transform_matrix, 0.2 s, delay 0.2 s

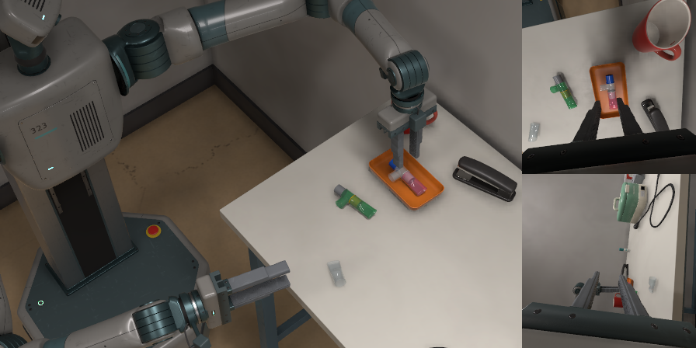R 675 157 191, 27 96 -1, -2 -1 -100, 44. L 565 597 99, 10 0 -99, 5 100 0, 37. Camera 1368 -323 1628, -51 33 -80, 61 79 -6
right matrix: 0.962 -0.019 0.271 0.675 -0.271 -0.009 0.962 0.157 -0.016 -1.000 -0.014 0.191; gripper: 0.044
left matrix: -0.994 0.046 0.100 0.565 0.046 0.999 -0.002 0.597 -0.100 0.003 -0.995 0.099; gripper: 0.037

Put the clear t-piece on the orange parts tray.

right matrix: 0.962 -0.019 0.271 0.675 -0.272 -0.009 0.962 0.157 -0.016 -1.000 -0.014 0.191
left matrix: -0.994 0.046 0.096 0.536 0.046 0.999 -0.002 0.567 -0.096 0.002 -0.995 0.147
